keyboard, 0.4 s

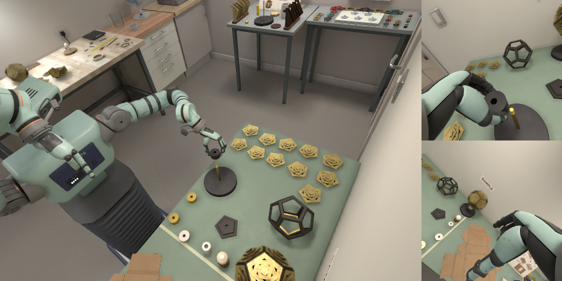R -406 427 354, 0 100 0, 80 0 -60, 61, tips 13 -11 103, 13 89 104, 5 37 62. L -101 739 614, -2 91 -42, -100 0 7, 36, tips 13 -14 104, 18 -62 105, 3 -63 105. Base. Camera 927, -12 73 68, 99 16 0

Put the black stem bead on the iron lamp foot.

L> a1 f10 s13 x15
